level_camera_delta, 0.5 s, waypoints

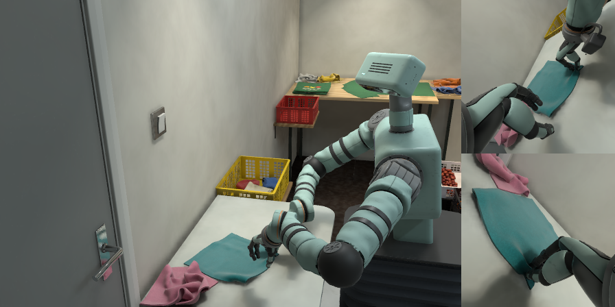R 108 872 1302, -3 100 1, -92 -3 39, 2, tips 13 27 105, 18 40 105, 3 42 104. L 68 780 1124, -2 100 4, 62 4 -79, 37, tips 13 -14 105, 18 -64 105, 3 -65 105. Base. Camera 997, -1 36 93, 100 3 0

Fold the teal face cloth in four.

R500483507500500500498t503525490i498486493m501495498 L499500500t500500500i500500500 B500500500
